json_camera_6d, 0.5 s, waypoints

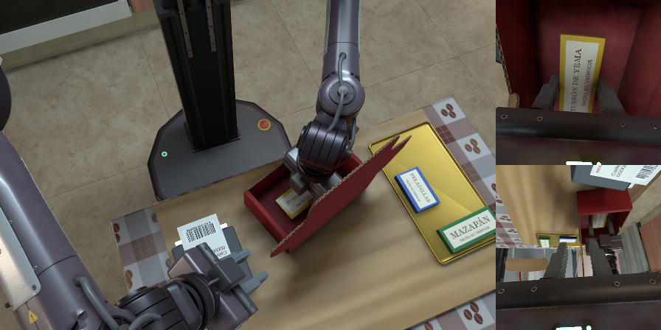R 3 151 614, 52 -9 85, -63 -71 31, 30. L 118 52 849, 1 40 92, 63 71 -31, 52. Base. Camera 840, 0 -41 -91
{"right": {"position": [0.003, 0.151, 0.614], "rotation": [-0.576, 0.701, 0.421, -0.634, -0.708, 0.311], "gripper": 0.030}, "left": {"position": [0.118, 0.052, 0.849], "rotation": [0.776, -0.580, 0.250, 0.631, 0.709, -0.315], "gripper": 0.052}, "base": [0.000, 0.000, 0.000]}

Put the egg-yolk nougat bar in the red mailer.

{"right": {"position": [0.003, 0.151, 0.614], "rotation": [-0.577, 0.700, 0.420, -0.634, -0.708, 0.310], "gripper": 0.030}, "left": {"position": [0.119, 0.055, 0.857], "rotation": [0.776, -0.578, 0.254, 0.631, 0.707, -0.320], "gripper": 0.062}, "base": [0.000, 0.000, 0.000]}
